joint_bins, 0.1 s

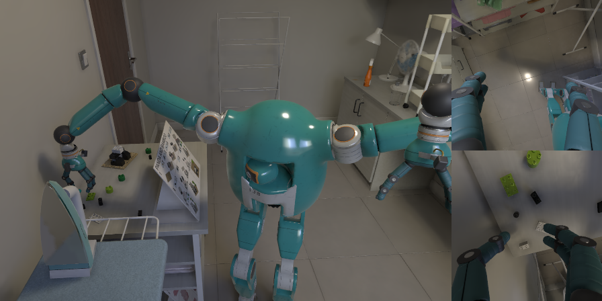R joints 64 120 -93 73 -45 61 38, 241 -738 876, -1 2 -100, -13 99 2, 55, tips 0 -37 146, 12 35 147, -12 35 146. L joints 86 114 -28 117 -61 102 -52, 359 379 1152, 22 0 -97, 0 -100 0, 126, tips 0 75 145, 12 -74 147, -12 -74 147. Torso joints 428. Base. Camera 1042 127 1618, -83 -26 -49, -29 96 -1

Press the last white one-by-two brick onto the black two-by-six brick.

128 128 128 128 128 128 128 111 128 128 128 128 128 128 128 128 128 128 128 128 128 128 128 128 255 128 128 128 128 128 128 128 128 128 128 128 128 128
